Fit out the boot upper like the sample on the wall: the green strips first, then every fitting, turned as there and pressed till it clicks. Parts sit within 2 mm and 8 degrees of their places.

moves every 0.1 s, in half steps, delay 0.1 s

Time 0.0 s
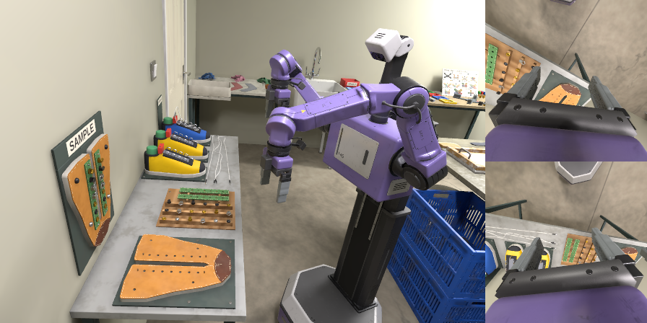C527 R538602535500600500540500409094e558566615 L532629448500600500540500408094e613550454

hold
B504500501
B515500505
B530500510
B544501514
B554501517
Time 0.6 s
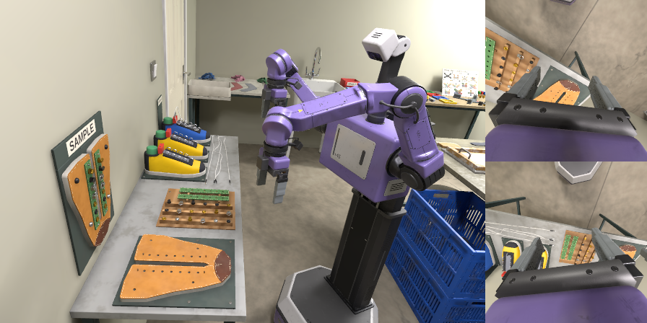C527 R532602531499600500542500409094e551566611 L527628443499600499542500409094e608550451

B560501518
B560501517
B556501517
B547501514
B536500511
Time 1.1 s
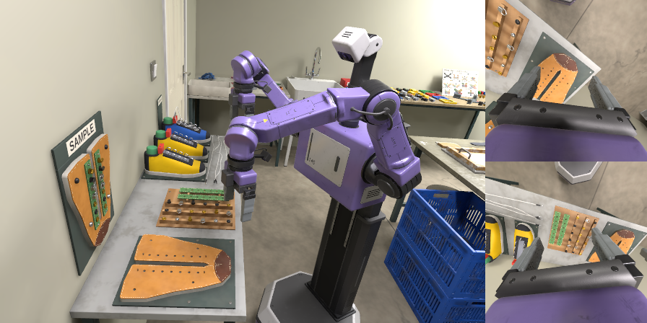C527 R503603509500600500548500412094e519566592 L504629422500600500548500412094e586550436

B521500506
B508500501
B500500492
B499500480
B499500467
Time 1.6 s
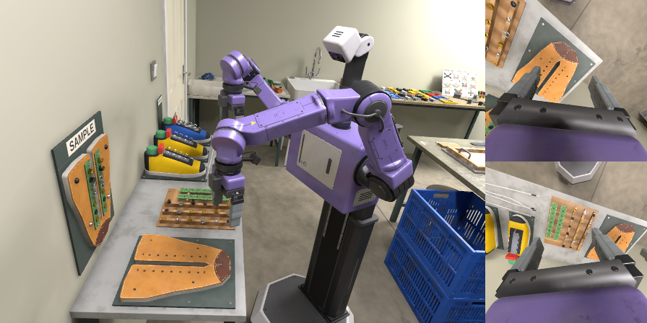C527 R497602505500600500548500412094e509566586 L498629418500600500548500412094e578550430

R494502502 L494502502 B500500456
B500500446
B500500437
L501498504 B500500430
R505498503 B500500426
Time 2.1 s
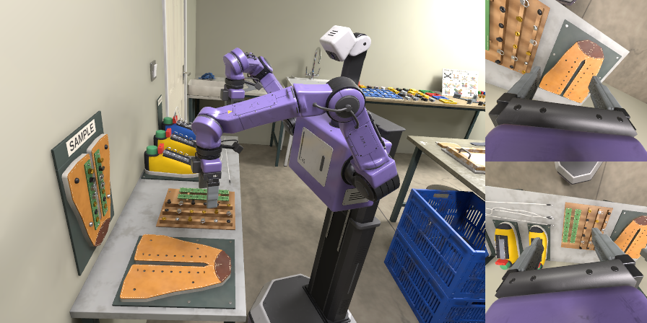C527 R498603526500600500530500405094e524566601 L483629440500600500530500405094e565550436

B500500423
B500500421
R500500500 L500500500 B500500421
B500500423
B500500427
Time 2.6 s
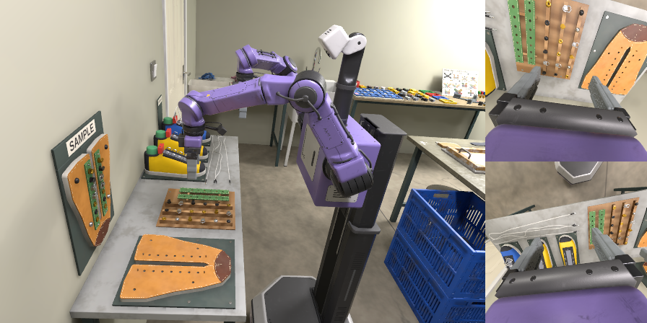C527 R507603555500600500502500400094e553566619 L468629477500600500502500400094e546550450

B500500433
B500500441
B500500450
B500500461
L501500496 B500500472
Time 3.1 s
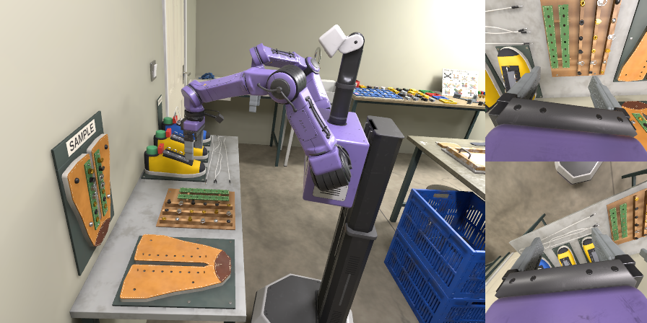C527 R520603575500600500480500402094e581566628 L465629508500600500480500402094e534550465

R499500496 B500500484
L498500494
R497500497 L499500496
hold
hold
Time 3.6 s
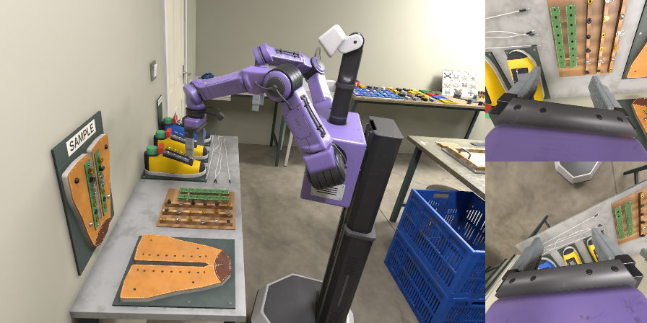C527 R523603578500600500476500403094e587566629 L465629513500600500476500403094e532550468

hold
R509500504 L506514498500496500500
R520500505 L509534494500492500460
R540500510 L517568487500486500460
R556500516e540526524 L522598484500480500461
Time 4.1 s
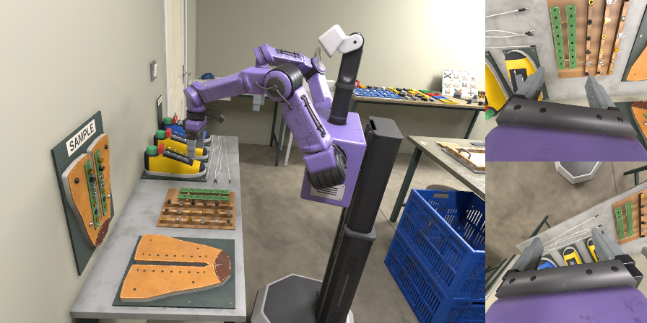C527 R525603579500600500476500403094e588566629 L466632512500600500478500402064e532550468

R563500518e537536529 L528622480500476500500
R559500517e531540529 L530634480500476500500
R545500513e521534523 L530632480500476500500
R531500508e512524515 L525620479501476502500
L522596482501480502500
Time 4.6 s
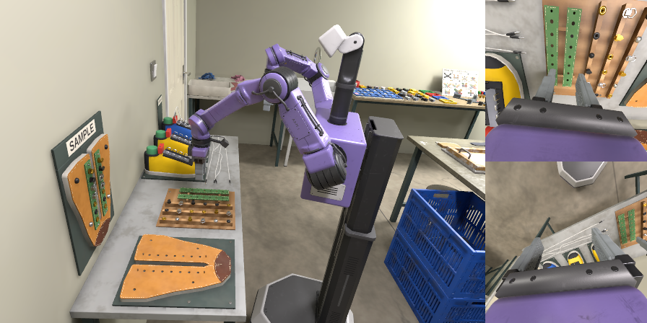C527 R536603582499600500476500403094e595573635 L471657508500600500495500400040e529553472

L519572485501484502500
L514548490500490500500
L507534496
L504524499
R500500500 L500518500
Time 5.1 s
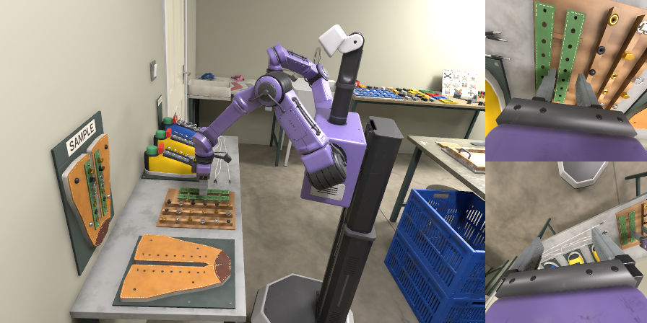C527 R537602582500600500476500403094e596574636 L474670506500600500504500400040e526556475

hold
L500506500
hold
hold
hold
hold
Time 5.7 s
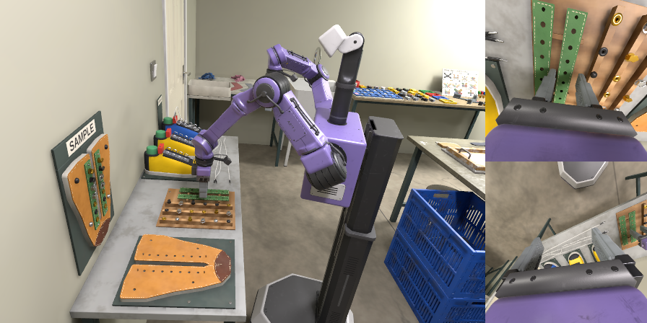C527 R537603582500600500476500403094e596574636 L474672506500600500504500400040e525558476

hold
L501508502500500500495
L502514501
L502522501
L501524502
L501522502
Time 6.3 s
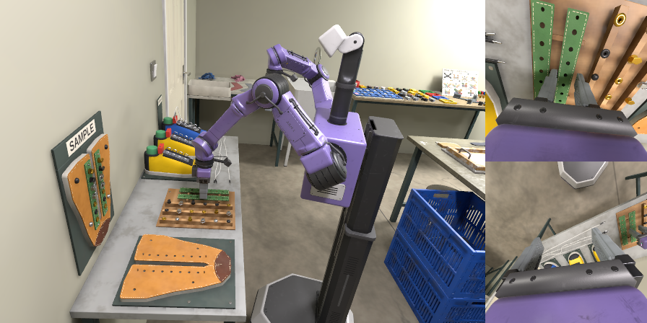C527 R537603582500600500476500403094e596574636 L475675506500600500504500400035e525558477

L500518500
L500510500
hold
hold
L500500500500500500465
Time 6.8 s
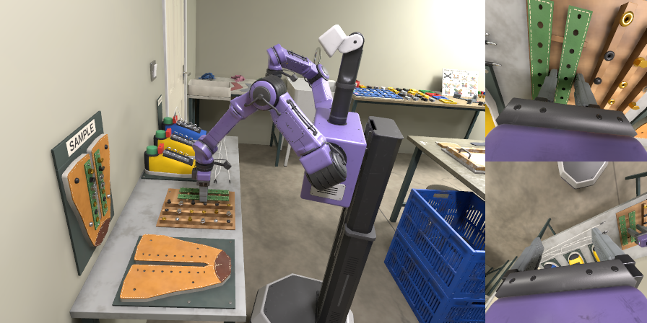C527 R537603582500600500476500403094e596574636 L474677506500600500504500400035e523560478

hold
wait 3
L500494500
L500484500
L500468500
L501454498
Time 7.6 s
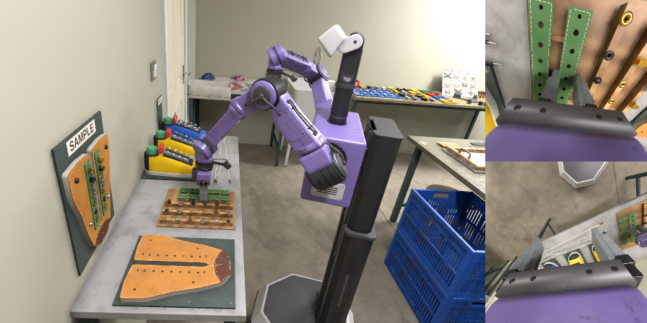C527 R537603582500600500476500403094e596574636 L474677507500600500504500400029e524560478

L499450482
L497456459
L492470425
L486484396
L485494376
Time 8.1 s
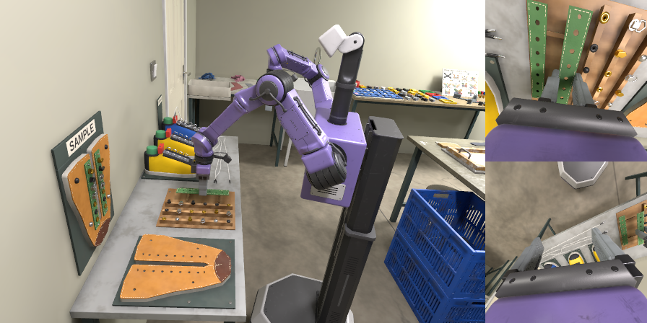C527 R537603582500600500476500403094e596574636 L474668501500600500504500400029e527554472

L485498367
L486500365
L484500365
L486502365
L484500365
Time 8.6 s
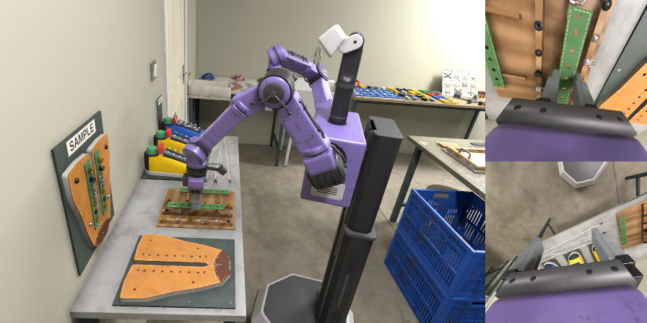C527 R537603582500600500476500403094e596574636 L471667475500600500504500400029e526552457

L484500365
L484500365
L486500365
L486500365e506516422
L484500365
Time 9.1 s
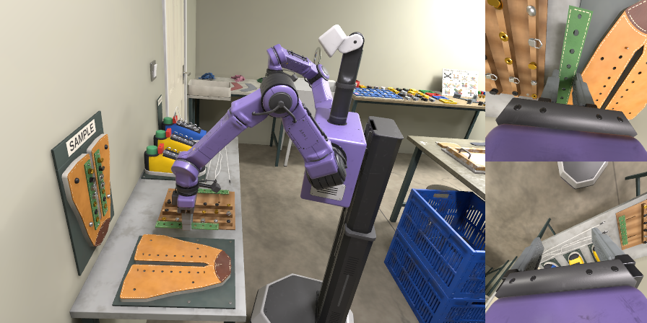C527 R537603582500600500476500403094e596574636 L468667447500600500504500400029e527553441

L484500365
L485500367
L487500375
L488504395
L492508417
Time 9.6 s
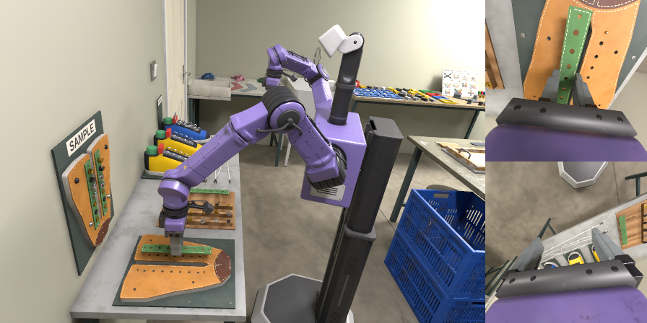C527 R537602582500600500476500403094e596574636 L464667419500600500504500400029e528557426

L494514448
L496518470
L499518488
L499516496
hold
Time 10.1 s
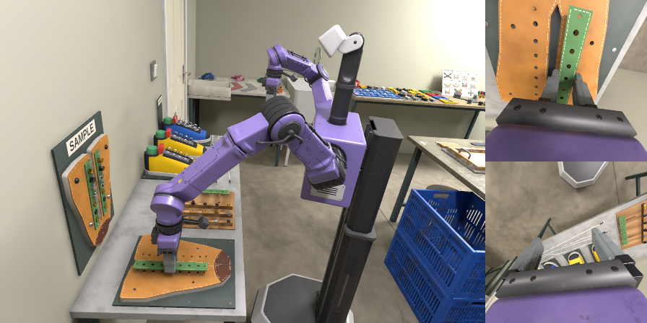C527 R537603582500600500476500403094e596574636 L463670408500600500504500400029e527562420

L500506500
hold
hold
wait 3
L501502504
L501506504
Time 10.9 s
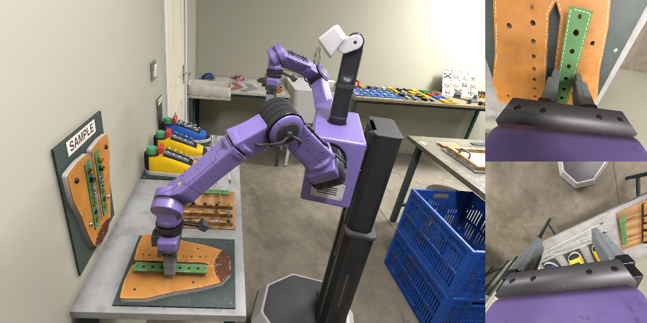C527 R537603582500600500476500403094e596574636 L463671408500600500504500400029e526562420

L501508504
L501510502
L501510502
L501510502
L500508500
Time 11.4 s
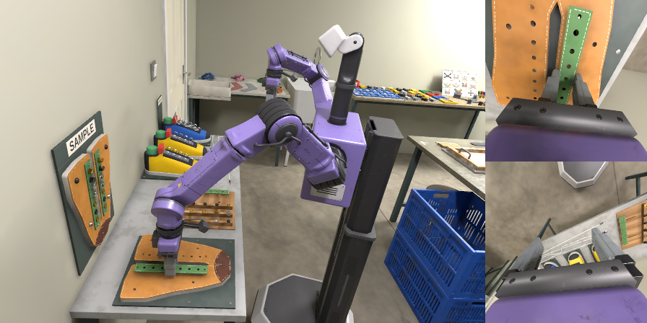C527 R537603582500600500476500403094e596574636 L463673408500600500504500400029e525563420

L500508500
L500508500
L500508500
L500506500
L500504500
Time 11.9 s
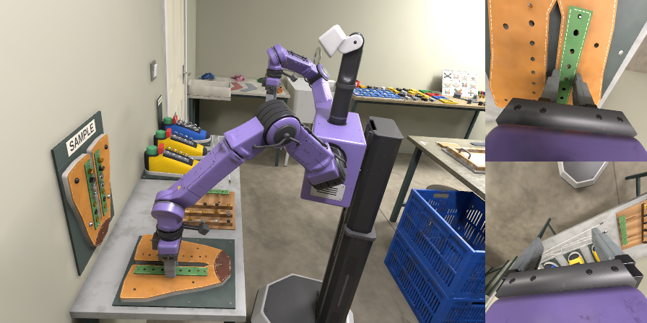C527 R537603582500600500476500403094e596574636 L463675408500600500504500400029e525564420

hold
hold
L500502500500498500510
hold
hold
L500502500500500500500
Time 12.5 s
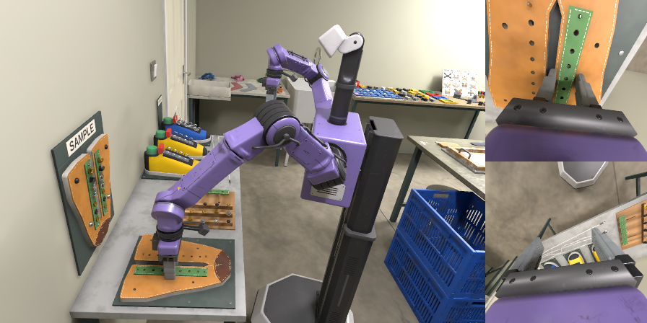C527 R537603582500600500476500403094e596574636 L463675408500600500504500400039e524564420

L500498500
L500488500
L501474510
L503458526
L507456556
L510468591e511464541
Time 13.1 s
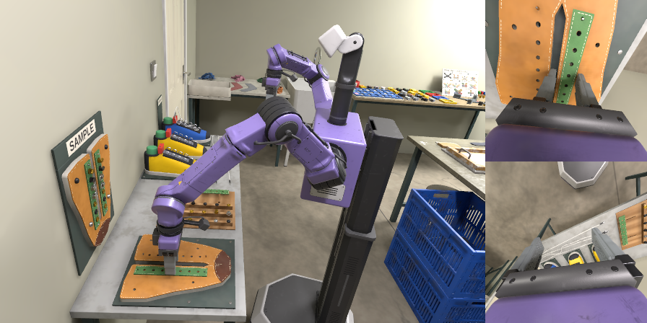C527 R537602582500600500476500403094e596574636 L463671410500600500504500400039e526562421

L511484617
L512494629
L513498633
L515500633
L516500635
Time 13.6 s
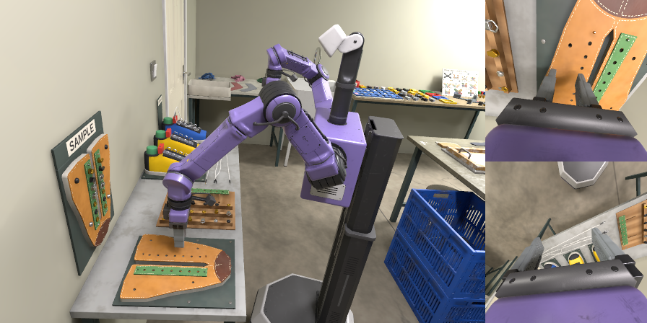C527 R537603582500600500476500403094e596574636 L466668435500600499504499400039e526555433

L516500635
L514500635
L514500635
L514500635
L514500635
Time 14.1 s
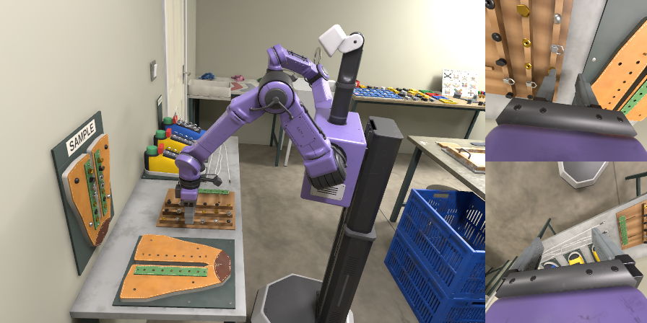C527 R537603582500600500476500403094e596574636 L468668463500600499504499400039e525552449

L514500635
L514500635
L514500635
L514500635
L515500633
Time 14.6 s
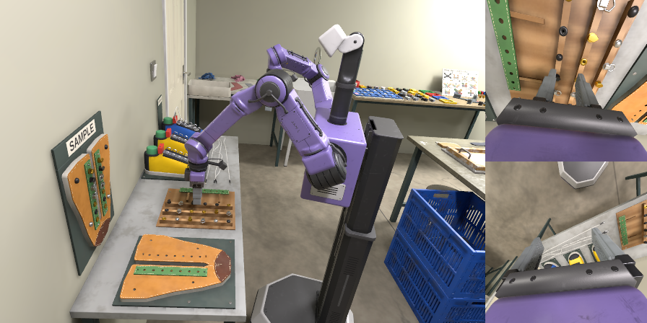C527 R537603582500600500476500403094e596574636 L471668491500600499504499400039e526553466

L514500629
L512502615
L512506596
L508510568
L505516540
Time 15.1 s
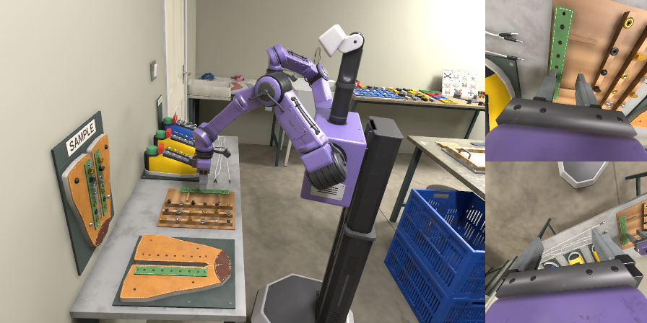C527 R537603582500600500476500403094e596574636 L474668515500600499504499400039e527558480

L501518518
L500518506
L501514502
L500510500
hold
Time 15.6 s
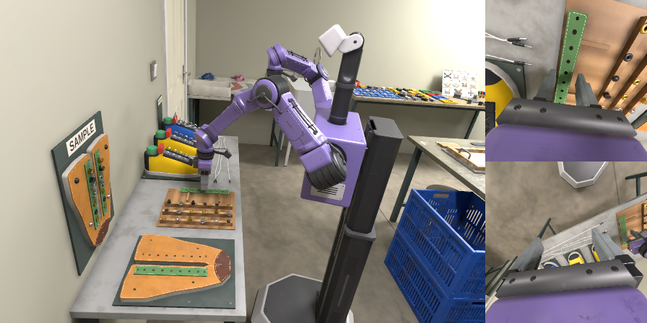C527 R537603582500600500476500403094e596574636 L474672518500600500504500400039e526561483

hold
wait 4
L500506500
L500514500e491508496
L500522500e486512493
L500524500e483512492
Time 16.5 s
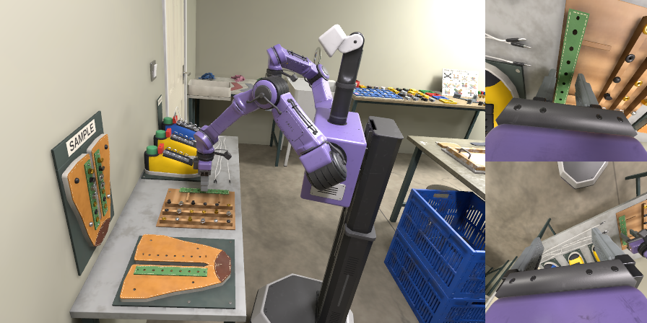C527 R537603582500600500476500403094e596574636 L474673518500600500504500400039e525562484

L500520500e485510492
L500516500e488508493
L500510500
hold
hold
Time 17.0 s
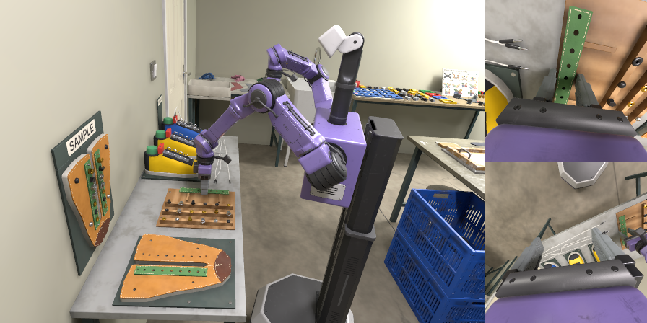C527 R537603582500600500476500403094e596574636 L474677519500600500504500400039e522564482

hold
L502500499500500500461
hold
hold
L500500500
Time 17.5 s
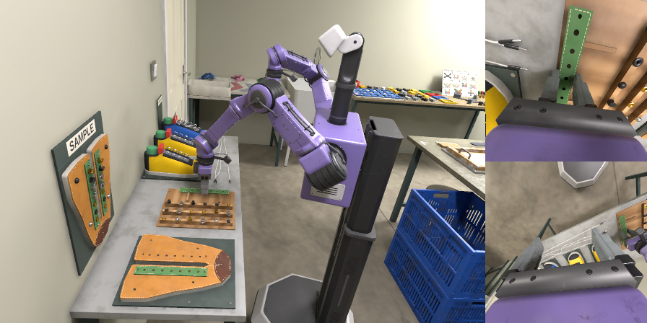C527 R537603582500600500476500403094e596574636 L474677519500600500504500400029e522564482

L500496500
L500490500
L500476500
L500462500
L499452488
L498452469
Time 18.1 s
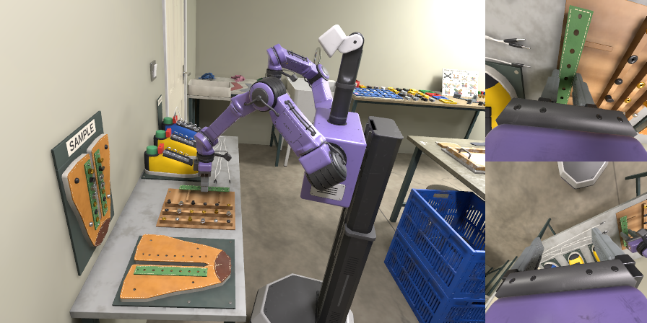C527 R537603582500600500476500403094e596574636 L474673519500600500504500400029e523562481

L493462438
L488478404
L485490376
L483498360
L481500354
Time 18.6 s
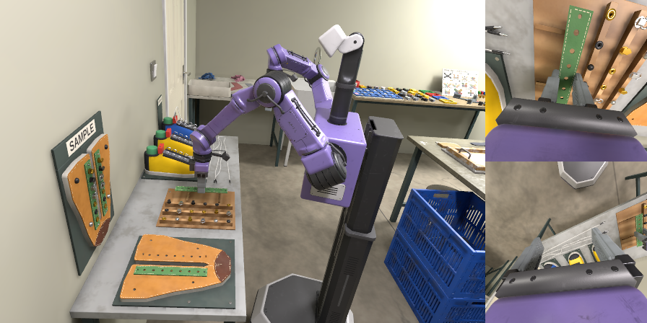C527 R537603582500600500476500403094e596574636 L472667502500600500504500400029e525556472

L483500353
L484500355
L484500355
L484502355e501500411
L481500354
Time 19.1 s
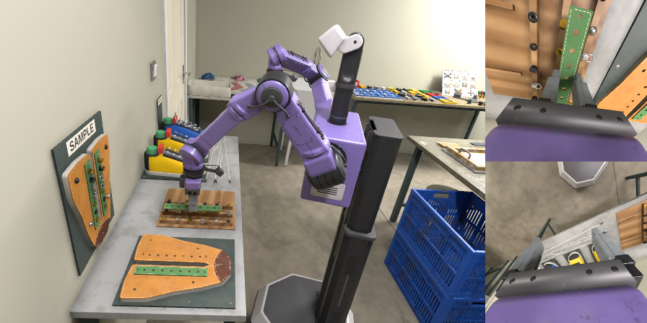C527 R537603582500600500476500403094e596574636 L468667472500600500504500400029e525553454

L483500353
L483500353
L484500355
L483500362
L485502376
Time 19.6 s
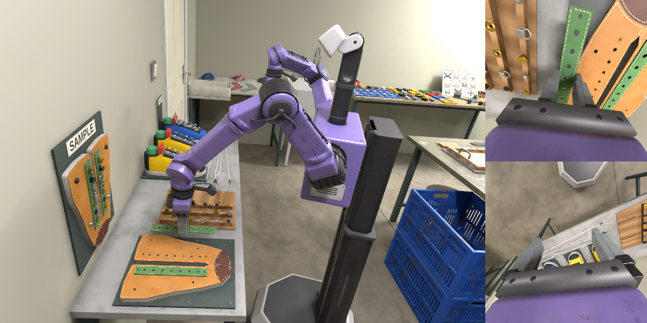C527 R537603582500600500476500403094e596574636 L465667442500600500504500400029e526555436

L486504396
L490510426
L494516456
L499518480
L500516492
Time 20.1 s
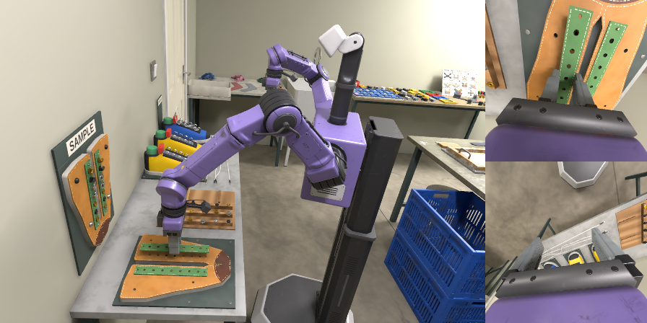C527 R537602582500600500476500403094e596574636 L463669424500600500504500400029e526559426

L499512498
L500508500
hold
L500502500
hold
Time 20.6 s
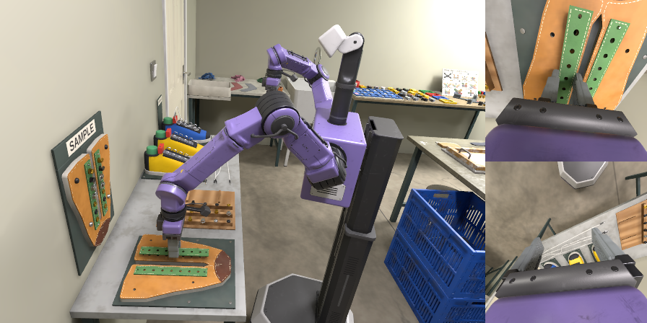C527 R537603582500600500476500403094e596574636 L463671424500600500504500400029e525560426

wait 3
L500502500
L500506500
L500508500
L500510500
L500510500
L500510500
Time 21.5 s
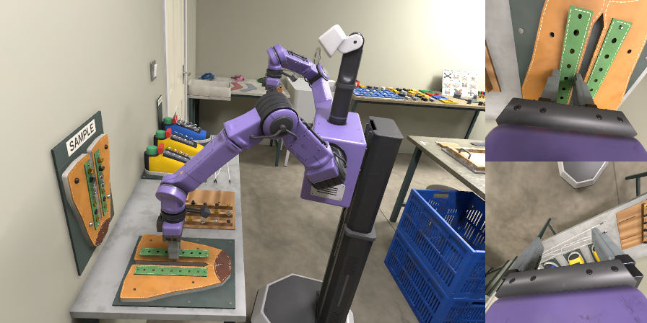C527 R537603582500600500476500403094e596574636 L463673424500600500504500400029e524560426

L500510500
L500508500
L500508500
L500506500
L502506499
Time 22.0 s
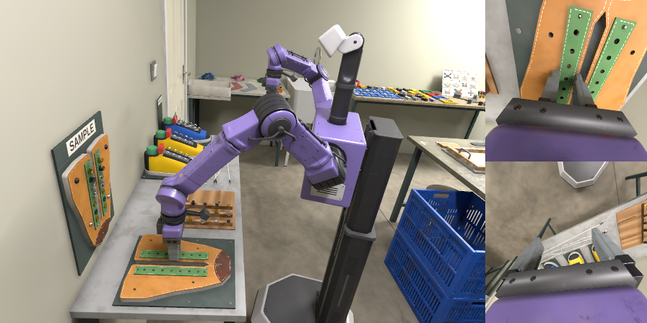C527 R537603582500600500476500403094e596574636 L463675424500600500504500400029e523561426

hold
L502504499
hold
L500502500
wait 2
L500502500500500500510
hold
